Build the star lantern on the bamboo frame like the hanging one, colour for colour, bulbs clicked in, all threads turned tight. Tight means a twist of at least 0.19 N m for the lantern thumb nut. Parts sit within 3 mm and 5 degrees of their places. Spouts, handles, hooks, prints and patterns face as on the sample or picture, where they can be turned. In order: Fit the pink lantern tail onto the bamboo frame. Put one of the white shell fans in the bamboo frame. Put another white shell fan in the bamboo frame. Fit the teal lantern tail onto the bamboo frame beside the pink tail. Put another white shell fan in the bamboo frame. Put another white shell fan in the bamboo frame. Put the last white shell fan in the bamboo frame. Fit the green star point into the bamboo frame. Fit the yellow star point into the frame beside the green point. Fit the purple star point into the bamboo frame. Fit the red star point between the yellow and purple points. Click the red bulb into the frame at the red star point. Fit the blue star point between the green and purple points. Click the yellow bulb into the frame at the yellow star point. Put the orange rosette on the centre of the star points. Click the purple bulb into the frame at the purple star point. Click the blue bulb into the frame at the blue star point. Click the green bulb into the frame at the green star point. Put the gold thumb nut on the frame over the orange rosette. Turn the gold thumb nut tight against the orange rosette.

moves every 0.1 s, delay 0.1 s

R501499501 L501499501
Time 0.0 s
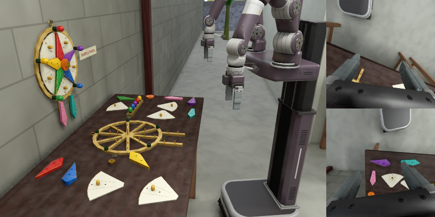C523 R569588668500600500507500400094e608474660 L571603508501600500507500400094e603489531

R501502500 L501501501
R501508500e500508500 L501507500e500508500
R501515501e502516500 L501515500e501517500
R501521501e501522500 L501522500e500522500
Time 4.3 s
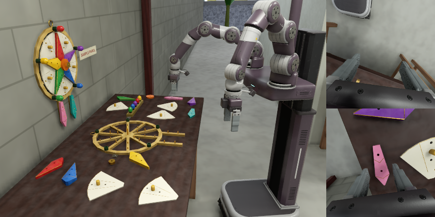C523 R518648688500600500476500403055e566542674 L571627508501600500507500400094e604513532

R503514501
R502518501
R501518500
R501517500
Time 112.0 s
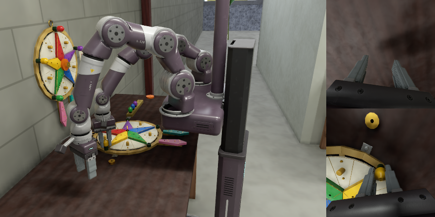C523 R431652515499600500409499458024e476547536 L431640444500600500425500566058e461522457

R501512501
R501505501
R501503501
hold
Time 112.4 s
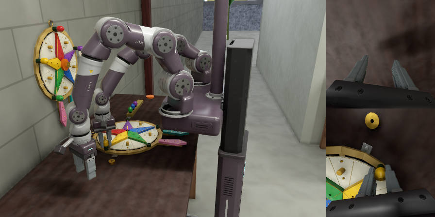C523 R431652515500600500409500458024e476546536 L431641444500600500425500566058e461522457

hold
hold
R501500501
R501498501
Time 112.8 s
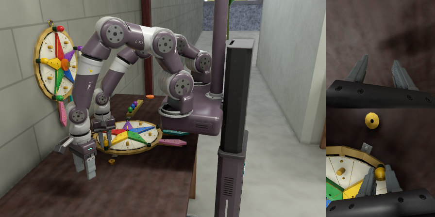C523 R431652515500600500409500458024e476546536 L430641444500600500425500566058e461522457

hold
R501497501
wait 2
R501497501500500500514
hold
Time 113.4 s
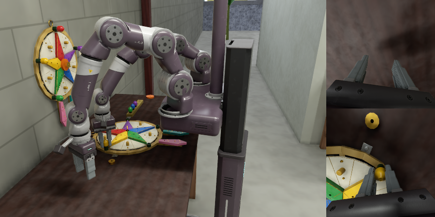C523 R431652515500600500409500458024e476546536 L430641444500600500425500566058e461522457

hold
hold
R501494500
R501482500
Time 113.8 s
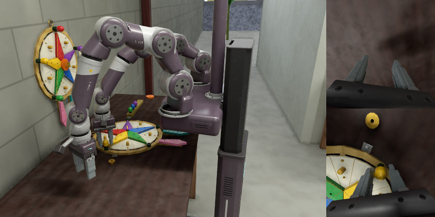C523 R431651515500600500409500458038e476545536 L430641444500600500425500566058e461522457

R501473500
R501470500
R501476501
R501489501
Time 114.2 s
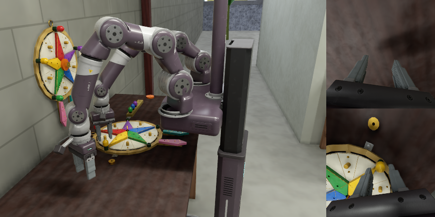C523 R431641515500600500409500458038e479538537 L430641444500600500425500566058e461522457

hold
hold
hold
hold
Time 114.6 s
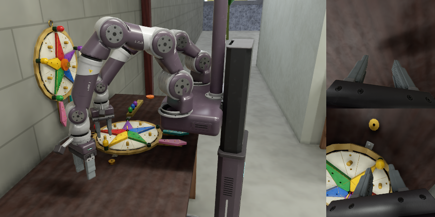C523 R431639515500600500409500458038e479537537 L430641444500600500425500566058e461522457

B496494506
B489483515
B481471526
L505495504500500501500 B475462535
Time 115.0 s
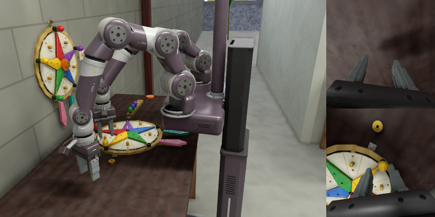C523 R435639514500600500411501455038e482536538 L436641443501600500423501563058e465522458

R505497503 L505496503 B471455541
L502499501 B468450545
B468448547
B469450546
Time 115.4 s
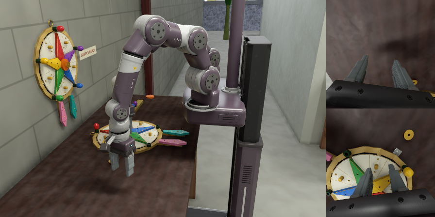C523 R456638517500600500417500444038e498536546 L466641446500600500415500553058e491522464

B472455541
B476463534
B482472526
B489484515
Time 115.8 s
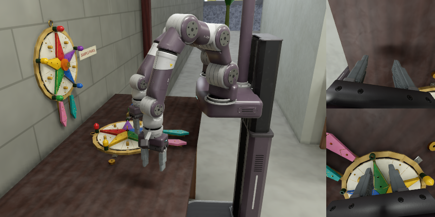C523 R474638521500600500424500435038e512537555 L492640452500600500410500543058e515522473

hold
hold
hold
hold
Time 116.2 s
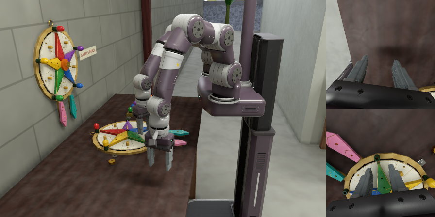C523 R475639521500600500425500434038e515537557 L495641453500600500409500541058e521522475

hold
hold
hold
hold
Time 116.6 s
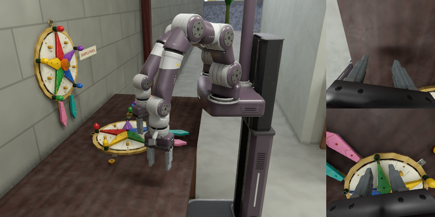C523 R476638521500600500425500434038e515536557 L495640453500600500409500541058e521522475

R500499512500501500533
R500499526
R500499542500502500500
R500499554500504500500
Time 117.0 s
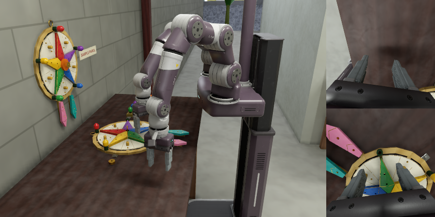C523 R475639528500600500424500434071e515534560 L495641453500600500409500541058e521522475

R499499561500504500500
R498499562501504500500
R498499563501504500500
R499500562501504500500
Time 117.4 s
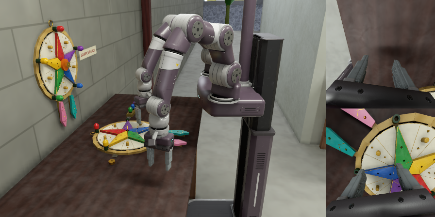C523 R475639554500600499421499439071e513527573 L495641453500600500409500541058e521522475

R499500563501504500500
R499500562501504500500
R499499563501504500500
R499499563501504500500
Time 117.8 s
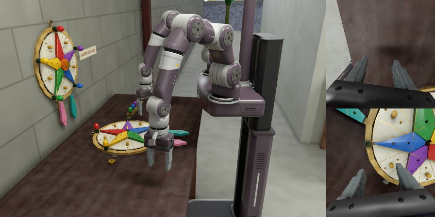C523 R475639581500600499417500444071e511523588 L495641453500600500409500541058e521522475

R498500562501504500500
R498500562501504500500
R498500563501504500500
R498500563501504500500
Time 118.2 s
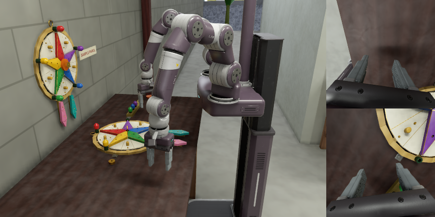C523 R475639607500600499414499449071e510522604 L495641453500600500409500541058e521522475

R498500563501504500500
R498500562501504500500
R498500562501504500500
R498500562502504500500
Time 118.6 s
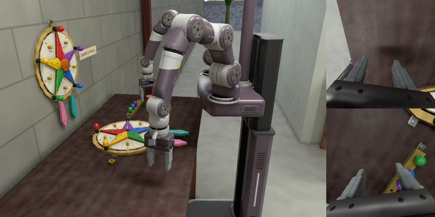C523 R475639634500600498411500454071e511523621 L495641453500600500409500541058e521522475

R498500563502503500500
R497500563501503500500
R498500563501504500500
R498500563501504500500
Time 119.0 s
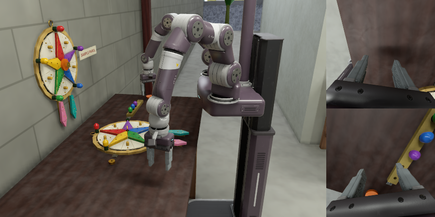C523 R475639661500600499409500459071e512528636 L495641453500600500409500541058e521522475

R497500563501504500500
R497500562501504501500
R498504560501504501500
R499509554501503500500
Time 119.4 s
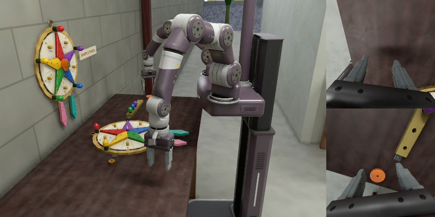C523 R475640688500600499406500465071e514537650 L495641453500600500409500541058e521522475

R499516535501502500500
R500519516
R500512505
R500503500
